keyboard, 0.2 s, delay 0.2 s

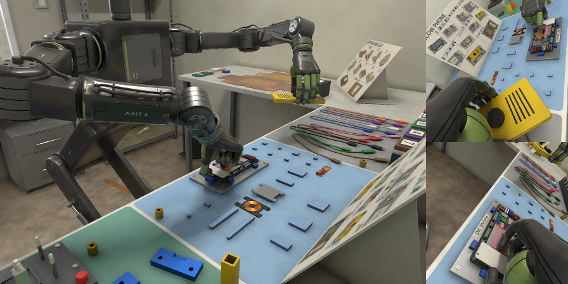R 11 363 644, -6 100 5, 66 0 75, 20, tips 18 23 107, 17 71 108, 6 45 64, -10 43 57, -22 41 52. L 267 244 926, -3 100 0, -1 0 100, 67, tips 14 -7 124, 21 -90 125, 4 -90 125, -13 -91 122, -27 -85 109. Base. Camera 388, 0 40 92, 100 -1 0

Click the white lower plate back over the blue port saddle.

R> r1 x1 middle 0 0 3 ring 0 -3 5 little 0 -1 1 L> x15
